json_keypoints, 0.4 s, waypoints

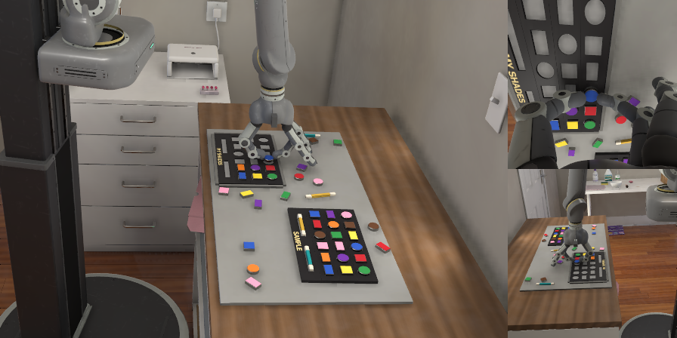R 477 108 29, 5 1 -100, 98 19 5, 17, tips 0 -23 158, 30 108 169, 0 17 161, -30 110 169. Base. Camera 517 -1406 899, -4 86 -52, 99 10 8
{"arm": {"points": [471.1, 107.4, 149.0, 459.4, 104.8, 28.2, 495.5, 111.9, 30.1], "thumb": [0.0, -22.7, 158.3], "index": [30.3, 107.8, 168.7], "middle": [0.0, 17.4, 161.0], "ring": [-30.3, 109.9, 168.9]}, "base": [0.0, 0.0, 0.000]}

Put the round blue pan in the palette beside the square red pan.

{"arm": {"points": [470.6, 106.3, 142.1, 466.8, 106.0, 21.7, 488.3, 110.2, 23.0], "thumb": [0.0, -19.4, 157.1], "index": [30.3, 107.9, 168.7], "middle": [0.0, 12.5, 158.8], "ring": [-30.3, 116.2, 163.9]}}
